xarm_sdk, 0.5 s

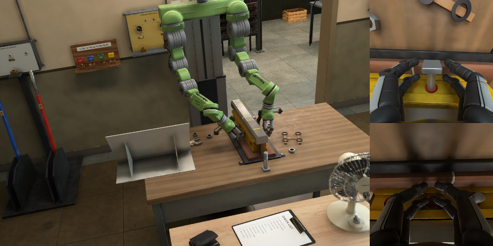R 512 54 61, 0 61 -79, -100 0 0, 13, tips 18 -14 146, 18 14 147, -18 14 147, -18 -15 147. L 511 194 63, -1 -15 -99, 100 1 -1, 51, tips 18 34 147, 18 -33 147, -18 -33 147, -18 33 146. Base. Camera 2115 -412 1099, -87 9 -48, 16 98 -12
right.set_servo_cartesian([511.6, 54.3, 61.3, -179.7, 37.9, -89.8])
right.set_gripper_position(84)
right.move_thumb(18.5, -14.3, 146.3)
right.move_index(18.4, 14.3, 146.7)
right.move_middle(-18.4, 14.4, 146.5)
right.move_ring(-18.4, -14.8, 146.7)
left.set_servo_cartesian([511.3, 193.6, 63.1, -179.2, 8.5, 90.6])
left.set_gripper_position(345)
left.move_thumb(18.4, 33.7, 146.8)
left.move_index(18.4, -33.4, 146.6)
left.move_middle(-18.4, -32.6, 146.5)
left.move_ring(-18.4, 33.0, 146.3)
base.move(0.0, 0.0, 0.0)

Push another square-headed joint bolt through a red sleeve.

right.set_servo_cartesian([511.8, 55.4, 61.1, -179.8, 37.9, -89.8])
right.set_gripper_position(87)
right.move_thumb(18.5, -14.4, 146.4)
right.move_index(18.4, 15.2, 146.6)
right.move_middle(-18.4, 14.3, 146.5)
right.move_ring(-18.4, -15.1, 146.8)
left.set_servo_cartesian([511.8, 224.6, 54.7, -180.1, 34.5, 89.7])
left.move_thumb(18.4, 34.1, 147.0)
left.move_index(18.4, -33.6, 146.7)
left.move_middle(-18.4, -33.2, 146.3)
left.move_ring(-18.4, 32.5, 145.7)
base.move(0.1, 0.0, 0.0)
